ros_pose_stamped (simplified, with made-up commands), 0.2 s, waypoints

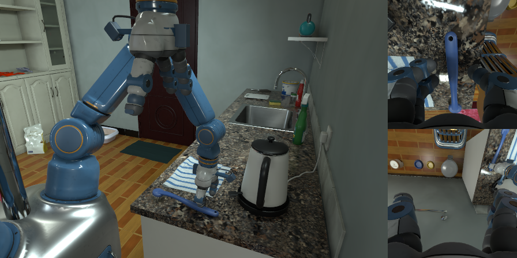R 376 44 465, 0 0 -100, 0 100 0, 115, tips 0 -72 116, 15 70 117, -15 70 117. L 367 325 71, -5 0 -100, 0 -100 0, 45, tips 0 35 116, 15 -33 117, -15 -33 117. Camera 571 -297 551, -34 87 -36, 93 37 2
right_pose: {position: {x: 0.3757, y: 0.0444, z: 0.4653}, orientation: {x: 0.000, y: -1.000, z: 0.000, w: 0.000}}
right_gripper: {position: 0.1146}
right_thumb: {thumb_x: 0.0000, thumb_y: -0.0716, thumb_z: 0.1158}
right_index: {index_x: 0.0153, index_y: 0.0704, index_z: 0.1174}
right_middle: {middle_x: -0.0153, middle_y: 0.0704, middle_z: 0.1174}
left_pose: {position: {x: 0.3669, y: 0.3254, z: 0.0709}, orientation: {x: 1.000, y: 0.000, z: -0.025, w: 0.002}}
left_gripper: {position: 0.0450}
left_thumb: {thumb_x: 0.0000, thumb_y: 0.0347, thumb_z: 0.1160}
left_index: {index_x: 0.0152, index_y: -0.0329, index_z: 0.1173}
left_middle: {middle_x: -0.0152, middle_y: -0.0329, middle_z: 0.1173}

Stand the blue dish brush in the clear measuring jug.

right_pose: {position: {x: 0.3757, y: 0.0444, z: 0.4651}, orientation: {x: 0.000, y: -1.000, z: 0.000, w: 0.000}}
left_pose: {position: {x: 0.3690, y: 0.3253, z: 0.0447}, orientation: {x: 1.000, y: 0.000, z: -0.025, w: 0.002}}
left_gripper: {position: 0.0366}
left_thumb: {thumb_x: 0.0000, thumb_y: 0.0280, thumb_z: 0.1149}
left_index: {index_x: 0.0152, index_y: -0.0289, index_z: 0.1163}
left_middle: {middle_x: -0.0152, middle_y: -0.0289, middle_z: 0.1163}
